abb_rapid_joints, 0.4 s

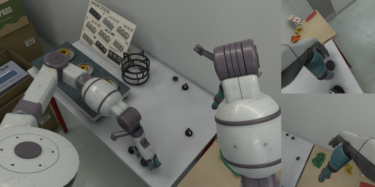R joints 136 36 -51 95 72 -115 48, 717 -171 582, 0 0 -100, 100 0 0, 119, tips 21 -14 152, 30 130 154, 6 130 155. L joints 113 49 -96 127 80 -46 -4, 531 1 35, 1 -2 -100, -13 99 -2, 64, tips 21 -16 153, 30 -100 155, 6 -100 154. Torso joints 366. Base. Camera 188 -366 1183, 40 48 -78, 77 -63 1
T_ROB_R: MoveAbsJ [135.7,36.3,-51.1,94.8,71.8,-114.7,48.2], vmax, fine, tool0;
T_ROB_R: g_MoveTo 119.0;
T_ROB_R: Set_thumb [21.3,-13.6,151.9];
T_ROB_R: Set_index [29.9,129.6,153.6];
T_ROB_R: Set_middle [5.7,130.3,154.5];
T_ROB_L: MoveAbsJ [113.1,48.6,-95.9,127.3,79.8,-45.8,-4.1], vmax, fine, tool0;
T_ROB_L: g_MoveTo 63.9;
T_ROB_L: Set_thumb [21.3,-15.9,153.3];
T_ROB_L: Set_index [30.1,-99.8,154.9];
T_ROB_L: Set_middle [6.0,-100.4,154.2];
Set_torso [365.6];
Set_base [0.0,0.0,0.0];

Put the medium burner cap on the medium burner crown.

T_ROB_R: MoveAbsJ [135.7,36.2,-51.1,94.7,71.8,-114.6,48.1], vmax, fine, tool0;
T_ROB_R: Set_thumb [21.2,-13.5,151.9];
T_ROB_R: Set_index [30.0,129.5,153.6];
T_ROB_L: MoveAbsJ [111.7,48.4,-96.3,126.7,78.3,-45.0,-4.3], vmax, fine, tool0;
T_ROB_L: g_MoveTo 49.6;
T_ROB_L: Set_thumb [21.1,-21.7,153.3];
T_ROB_L: Set_index [30.1,-91.8,154.9];
T_ROB_L: Set_middle [6.1,-92.0,154.2];
Set_base [-0.1,0.1,0.0];
